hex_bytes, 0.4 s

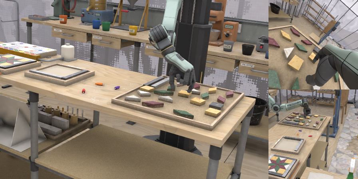R 249 467 1530, 2 100 -1, 89 -2 -45, 37, tips 19 18 148, 20 94 150, 8 52 90, -13 49 80. Base. Camera 535, 2 31 95, 100 -8 0

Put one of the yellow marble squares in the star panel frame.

8DE8058038058047DCAE7800800800800800800800800800800800800800800800
